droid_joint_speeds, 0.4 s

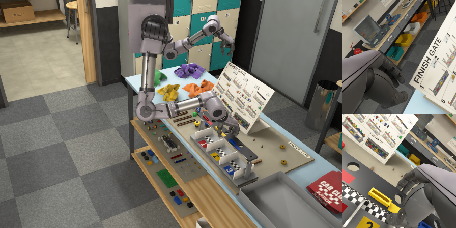R joints -11 27 117 40 -69 -20, 414 -317 177, 0 1 -100, 85 52 1, 50, tips 15 14 125, 23 79 126, 5 79 126, -14 79 122, -33 73 109. L joints 9 18 125 16 -96 10, 479 329 325, 0 0 -100, -100 0 0, 17, tips 15 -31 124, 22 -62 126, 5 -63 125, -11 -40 66, -27 -38 59. Torso joints 783. Base. Camera 106 -1659 1203, 2 82 -57, 100 1 4

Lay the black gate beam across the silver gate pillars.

[0.01, -0.10, -0.16, -0.03, 0.08, -0.14, 0.64, 0.000, 0.000, 0.000, 0.000, 0.000, 0.000, 0.000, 0.000, 0.000, 0.000, 0.000, 0.000, 0.000, 0.000, 0.000, 0.00, 0.00, 0.00, 0.00, 0.00, 0.00, 0.82, 0.000, 0.000, 0.000, 0.000, 0.000, 0.000, 0.000, 0.000, 0.000, 0.000, 0.000, 0.000, 0.000, 0.000, 0.000, 0.000, 0.000, 0.000, 0.000]
